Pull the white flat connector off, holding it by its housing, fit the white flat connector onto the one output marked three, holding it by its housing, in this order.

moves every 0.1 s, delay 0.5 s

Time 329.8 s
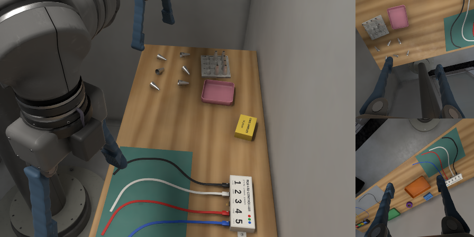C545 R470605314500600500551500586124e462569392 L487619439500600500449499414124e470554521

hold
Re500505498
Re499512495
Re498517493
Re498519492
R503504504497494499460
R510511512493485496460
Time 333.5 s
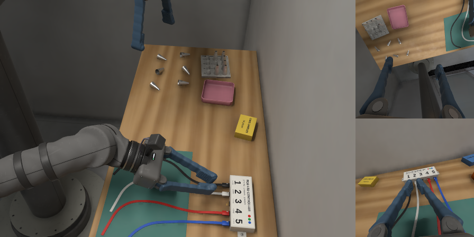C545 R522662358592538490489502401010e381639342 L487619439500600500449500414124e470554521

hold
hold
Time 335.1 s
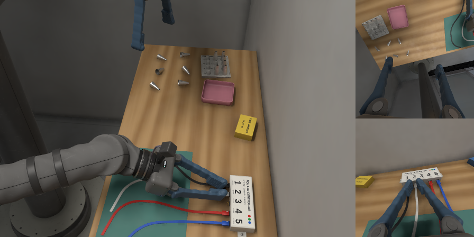C545 R528667358592537491491500400010e387637340 L487619439500600500449500414124e470554521

hold
R500500500
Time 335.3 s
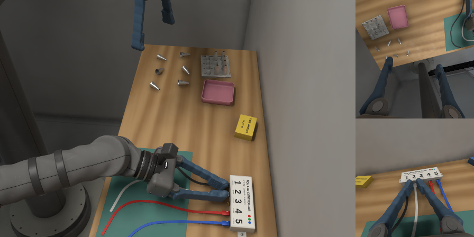C545 R528667357592537491490500400010e388636339 L487619439500600500449500414124e470554521

hold
R500500500500500500490
hold
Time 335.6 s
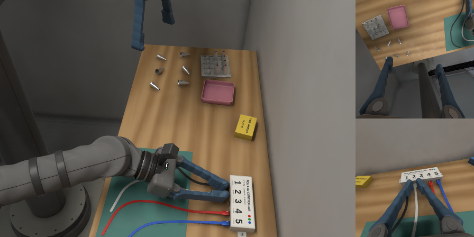C545 R528667357592537491491500400010e388636339 L487619439500600500449500414124e470554521

hold
hold
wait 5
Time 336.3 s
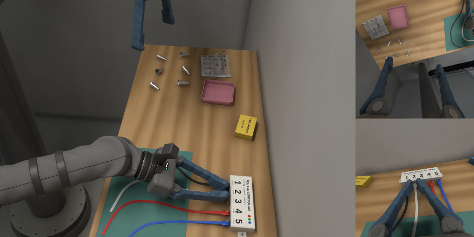C545 R528667357592537491491500400010e389636339 L487619439500600500449500414124e470554521

hold
R499500500
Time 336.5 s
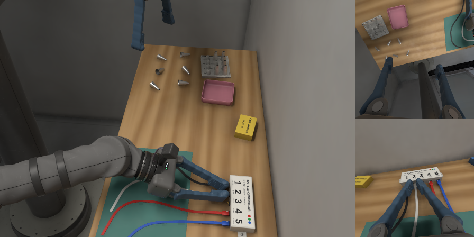C545 R528667357592537491491500400008e389636339 L487619439500600500449500414124e470554521

R498500500
R496500500
R495500501
R493500501
R492500501
R491499500
R491498498
R492497495
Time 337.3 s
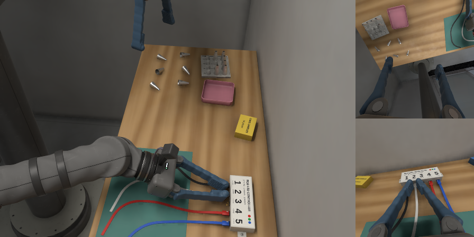C545 R528667357592537491491500400008e388636339 L487619439500600500449500414124e470554521

R493498491e495492488
R497499487e499489485
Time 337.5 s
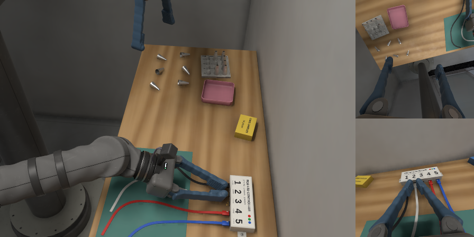C545 R528667358592537491490500400008e388636339 L487619439500600500449499414124e470554521

R500501485e501488485
R503501488e504490488
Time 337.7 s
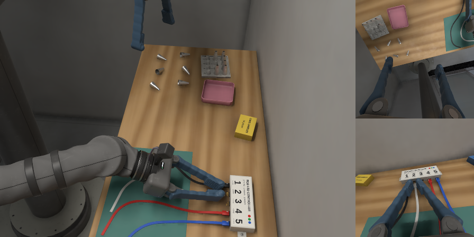C545 R526667358592537491491500400008e386636338 L487619439500600500449499414124e470554521

R504502491e505491491
R504501495e506493493
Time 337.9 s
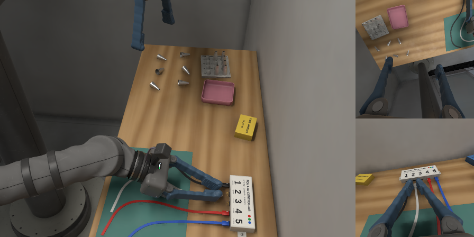C545 R524667357592537491491500400008e385636337 L487619439500600500449499414124e470554521

R503501498e506494494
hold
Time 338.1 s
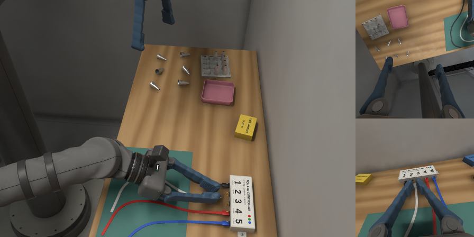C545 R524667355592537491490500400008e384634335 L487619439500600500449499414124e470554521

R501501500
hold
